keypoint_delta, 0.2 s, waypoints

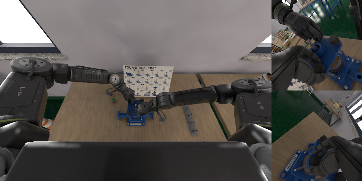R 43 566 184, 1 100 0, -100 1 7, 27, tips 10 20 104, 20 59 105, 4 60 104, -8 33 50, -18 33 45. L -45 565 279, -2 100 1, -91 -2 41, 27, tips 14 -22 105, 21 -62 106, 5 -61 105, -8 -34 50, -18 -33 45. Base. Head 0 57. Camera 1589, 0 84 54, 100 0 0

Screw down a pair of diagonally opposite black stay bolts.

R502498505504500520492500482t501496500i500503500m500504501r500500501l500500503 L499499500492500483513499516t499505500i499498500m500497500r500500502l500501502 B500500500
